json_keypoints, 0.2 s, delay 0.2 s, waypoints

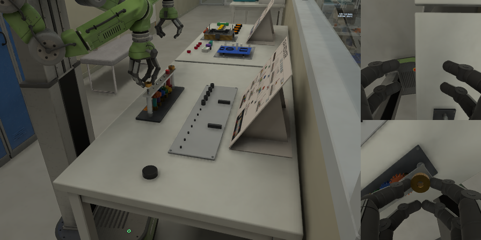R 272 -67 146, 0 0 -100, -71 -71 0, 23, tips 18 -20 147, 18 19 146, -18 8 143, -18 -7 142. L 276 510 170, 0 0 -100, 98 -19 0, 59, tips 18 38 138, 18 -37 138, -18 -38 138, -18 38 138. Base. Camera 528 -1045 544, -12 86 -49, 99 12 -3
{"right": {"points": [271.8, -67.5, 266.0, 287.0, -52.3, 146.0, 256.6, -82.5, 146.0], "thumb": [18.0, -19.6, 146.6], "index": [18.4, 19.2, 146.2], "middle": [-18.4, 8.2, 142.6], "ring": [-18.4, -6.9, 142.3]}, "left": {"points": [275.9, 510.0, 290.2, 314.4, 502.4, 170.2, 237.2, 517.4, 170.3], "thumb": [18.3, 37.5, 137.7], "index": [18.4, -37.2, 137.8], "middle": [-18.4, -37.9, 137.9], "ring": [-18.4, 37.9, 138.0]}, "base": [0.0, 0.0, 0.000]}

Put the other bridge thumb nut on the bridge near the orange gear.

{"right": {"points": [270.7, -67.0, 256.2, 281.0, -56.6, 136.3, 260.3, -77.0, 136.2], "thumb": [18.1, -10.3, 143.0], "index": [18.4, 5.8, 141.4], "middle": [-18.4, 7.4, 142.4], "ring": [-18.4, -6.0, 142.0]}, "left": {"points": [276.5, 509.5, 290.3, 315.4, 501.9, 170.2, 237.1, 517.0, 170.4], "thumb": [18.2, 38.5, 137.9], "index": [18.4, -37.6, 138.0], "middle": [-18.4, -37.8, 138.0], "ring": [-18.4, 38.0, 137.9]}, "base": [0.0, -0.4, 0.000]}
